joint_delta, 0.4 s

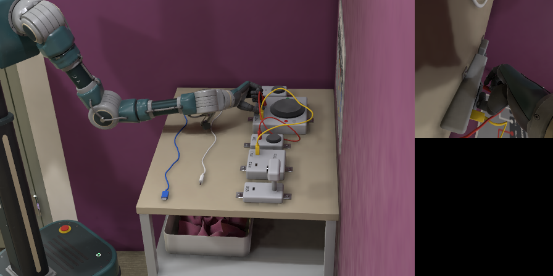R joints 17 11 48 79 54 -44 -135, 577 -560 854, 60 -71 -36, 78 62 8, 10, tips 18 29 106, 17 65 108, 6 43 74, -10 40 66, -21 39 59. Torso joints 717. Base. Camera -860 -1865 1981, 56 63 -54, 72 -70 -6

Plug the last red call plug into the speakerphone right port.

R512510485532397452596501t500500500i499500500m500500500r500500499l500500500 B500500500
